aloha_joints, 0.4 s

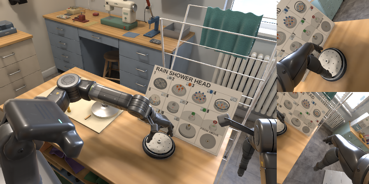R joints 109 49 -58 88 -101 96 -158, 557 -277 255, 0 0 -100, 97 24 0, 96, tips 15 -12 123, 21 106 124, 4 106 125, -13 107 122, -28 104 102. L joints 110 30 -95 98 70 -66 54, 568 44 64, 0 0 -100, -94 35 0, 94, tips 15 10 124, 22 -103 125, 5 -95 126, -10 -41 66, -21 -39 60. Torso joints 192. Base. Camera 61 -323 748, 57 58 -58, 73 -68 3
[1.912, 0.520, -1.650, 1.715, 1.228, -1.146, 0.949, 0.98, 0.015, 0.010, 0.124, 0.022, -0.103, 0.125, 0.005, -0.095, 0.126, -0.010, -0.041, 0.066, -0.021, -0.039, 0.060, 1.897, 0.854, -1.006, 1.533, -1.756, 1.683, -2.750, 1.00, 0.015, -0.012, 0.123, 0.021, 0.106, 0.124, 0.004, 0.106, 0.125, -0.013, 0.107, 0.122, -0.028, 0.104, 0.102, 0.192, 0.000, 0.000, 0.000]

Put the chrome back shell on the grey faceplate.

[1.921, 0.523, -1.643, 1.714, 1.239, -1.154, 0.942, 1.00, 0.015, 0.007, 0.124, 0.024, -0.097, 0.125, 0.006, -0.099, 0.126, -0.010, -0.041, 0.066, -0.021, -0.039, 0.060, 1.897, 0.854, -1.006, 1.533, -1.756, 1.684, -2.749, 1.00, 0.015, -0.012, 0.123, 0.021, 0.106, 0.124, 0.004, 0.106, 0.125, -0.013, 0.107, 0.122, -0.028, 0.104, 0.102, 0.192, 0.000, 0.000, 0.000]
